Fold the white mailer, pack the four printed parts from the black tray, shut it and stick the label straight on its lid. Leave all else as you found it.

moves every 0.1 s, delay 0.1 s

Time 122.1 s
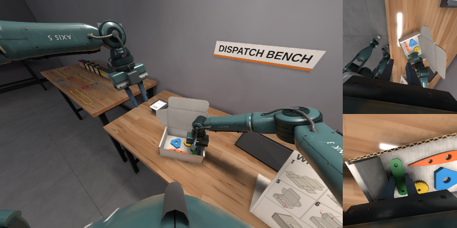C540 R532651341500600500402500522033e583558300 L470566335522597493575488565033e401512289 E501540

hold
hold
hold
R499478502e504484501
R498456503e507471502
R497444503
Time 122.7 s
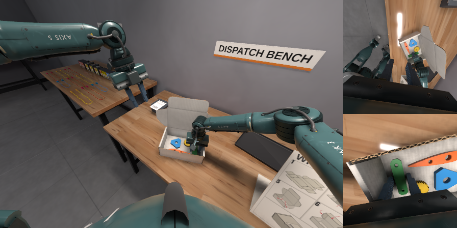C540 R531642341500600500402500522036e584552301 L470566335522597493575488565033e401512289 E501540

R498445500499501500500
R502446499499504502500
R505446498498508503500
R507447497497511504500
R508447496497512504500
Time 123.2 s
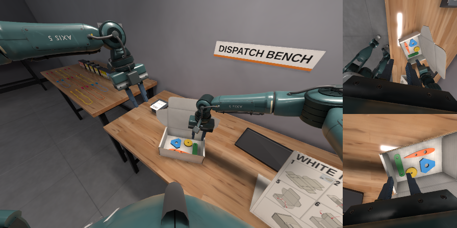C540 R532616340496600498404497529036e592538297 L470566335522597492575488565033e401512289 E501540

R509447496497513505500
R509447496497514505500e516478487
R509447496496514505500e514476486
R508447496496513505500
R509447496497513505500
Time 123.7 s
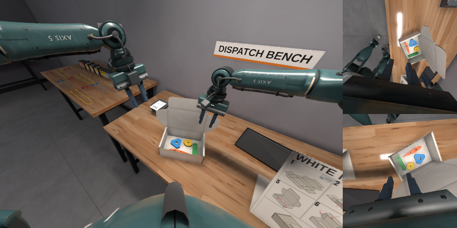C540 R537588338486599495415491552036e601526290 L470566335522597493575488565033e401512290 E501540

R509448497497513505500
R507456497497511504500
R505468498498508503500
R503483499499505501500
hold
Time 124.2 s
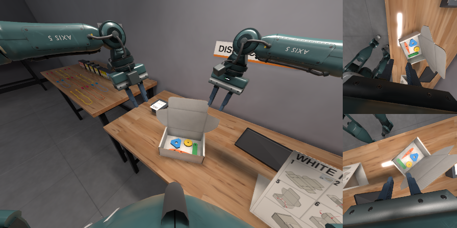C540 R541566336477597494427487567036e604520286 L470566335522597493575488565033e401512289 E501540

hold
hold
hold
B500501499
B500505492
B499513478
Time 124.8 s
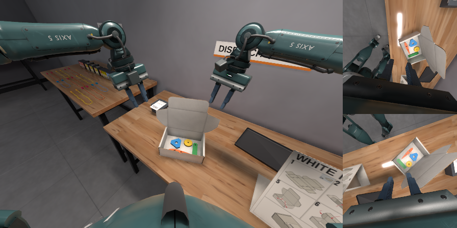C540 R541565336478597494427488568036e604520285 L470566335522597493575488565033e401512290 E501540

B499521463
B500527453
B500529450
B500527453
B499521462
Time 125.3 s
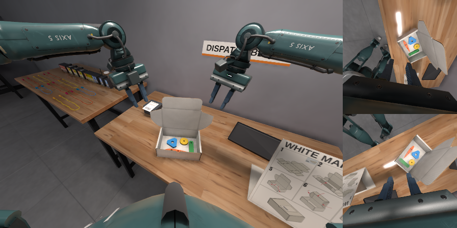C540 R541565336478597494427488568036e604520284 L470566335522597492575488565033e401512291 E501540

B499513476
hold
hold
hold
hold
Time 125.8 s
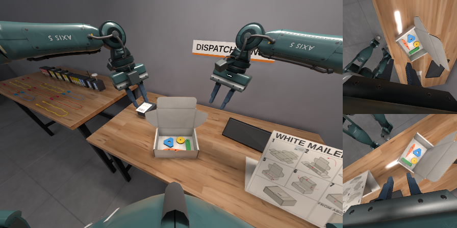C540 R541565336478597494427488568036e604520286 L470566335522597493575488565033e401512289 E501540

hold
hold
R500502500 L500502500
R500507500e500507500 L500507500e500507500
R500514500e500515500 L500514500e500515500
R500520500e500521500 L500520500e500521500
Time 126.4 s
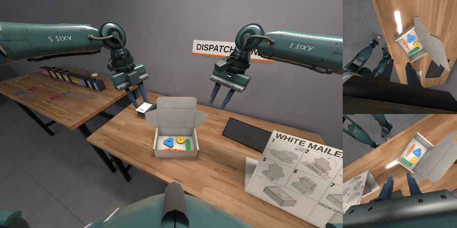C540 R541565336478597494427488568036e604520286 L470566335522597493575488565033e401512290 E501540

R500524500e500523500 L500524500e500523500
R500529500e501525500 L500529500e500525501
R500527500e501524500 L500526500e500524501
R500523500e500522500 L500523501e500522500
R500520500e500521500 L500520500e500521500
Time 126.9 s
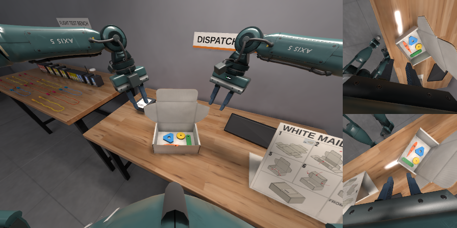C540 R541567336478597494427488568036e604521286 L470568335522597492575488565033e401513290 E501540

R500519500e500521500 L500519500e500520500
R500520500e500520500 L500520500e500520500
R500521500e500520500 L500521500e500521500
R500520500e500520500 L500520500e500521500
R500519500e500520500 L500520500e500520500
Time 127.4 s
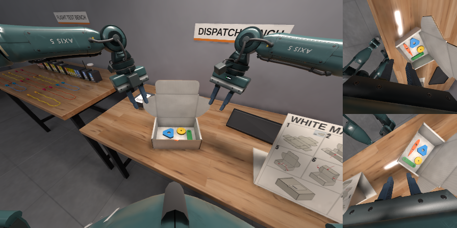C540 R541567336478597494427488568036e604522286 L470568335522597492575488565033e401514290 E501540

R500519500e500520500 L500519500e500519500
R500519500e500520500 L500519500e500519500
R500520500e500520500 L500519500e500519500
R500519500e500519500 L500519500e500519500
R500519500e500519500 L500519500e500519500
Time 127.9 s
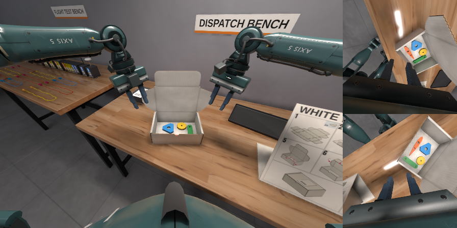C540 R541567336478597494427488568036e604521286 L470568335522597493575488565033e401513290 E501540

R500517500e500518499 L500517500e501518500
R500512500e499516499 L500512500e501516499
R500505500 L500506500
R500501500
L500500500
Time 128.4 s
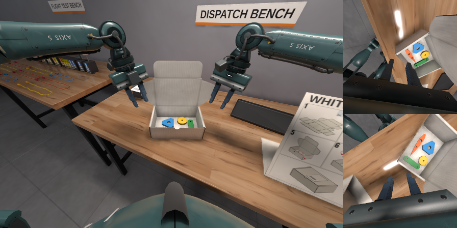C540 R541565336478597494427488568036e604520286 L470566335522597493575488565033e401512289 E501540

hold
hold
R504496512499511504500 L496496512499489496503
R508491523498521507500 L491491524497479493500
R510489530497526509500 L488489530496474491500
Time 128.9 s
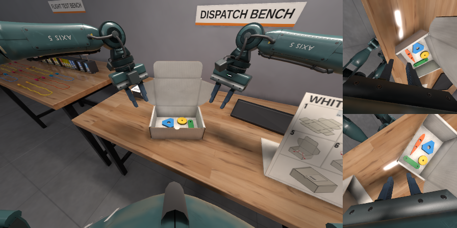C540 R542564340474596495435486575036e605521286 L469565338526596494568486572036e400513289 E501540

R510489530497526509500 L488489530497473490500
R510488530497527509500 L488488530497473490500
R510488529497526509500 L488488531497473491500
R510489530497526509500 L488488531497473491500e500499499
R511489530498526508500e497498501 L488489530497474491500
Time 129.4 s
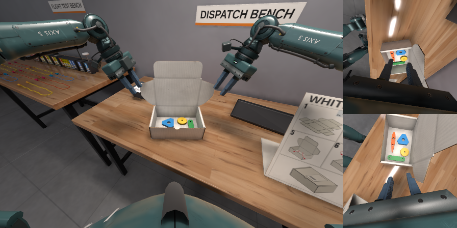C540 R548557357456590507484485597036e604522287 L462558356543590506518484597036e399514289 E501540

R509490525498522507500e497497501 L490490525497479492500
R507492519499516505500 L492493519498484494500
R504497510500508503500 L496496510499491497500
R501499503500503501500 L498499504
hold
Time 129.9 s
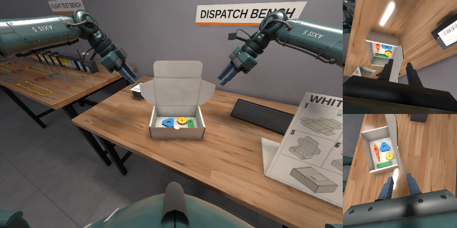C540 R551553365452586516509487599036e603521287 L459554364549586515493487599036e399514289 E501540

hold
R500500500
hold
hold
R493512504498498500497 L507512504498502501497
R487523507496497500490 L514524507496503501490
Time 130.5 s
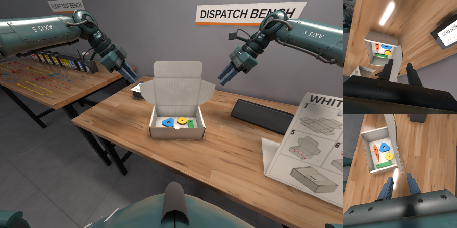C540 R549556366452586513507489599029e602522289 L461557365548587512495489599029e400515290 E501540

R484530508495497500500 L518530508495502500500
R486526505496499500487 L515526505496501500487
R491515501497500500500 L509515502497500500500
R497506500497501500483 L503506501497499500483
R499500500498502500500 L501500499498498500500
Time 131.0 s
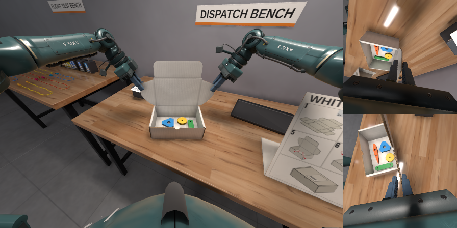C540 R544565367452587507506496600003e596526293 L466566367548587506495496600003e406520296 E501540

R500500499498503500500 L500499498498497500500
R499500496499507500500 L501499497499493499500
R499500493500513500500 L501499494500487499500
R498500490500521500500 L503499490501480499500
R497500488501526500500e522488479 L504499488501475498500e482481480
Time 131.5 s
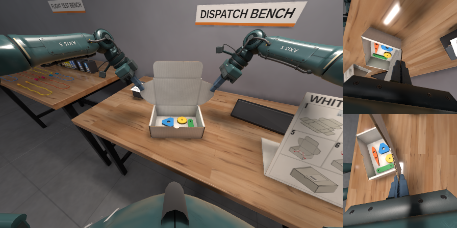C540 R544565365453587515525496597002e602525289 L466566364547587514477497597002e402517292 E501540

R495501487501528500500e519485479 L506499487502472498500
R494501486502529500500 L507498487502471498500
R492501487502529500500 L508499487502472498500e497477484
R492502488502529501500 L509500487503472497500e501481488
R491503489502529501500 L510500488503472497500e504485492
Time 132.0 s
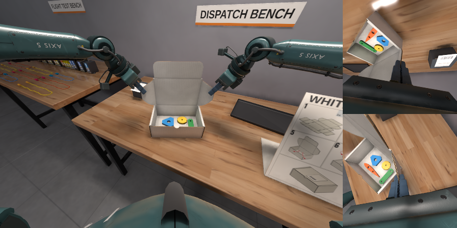C540 R540565358466584543573495568002e609517280 L470567357534585541428495570002e398505283 E501540

R491503489503529501500 L511500489504472497500e507488496
R490503490504528501500 L512501490504473496500e510491501
R489503490504528502500 L513501490505473496500e513493505
R488503492505528503500 L513502491505473495500e520492508
R488504493506528503500 L514502493506473495500
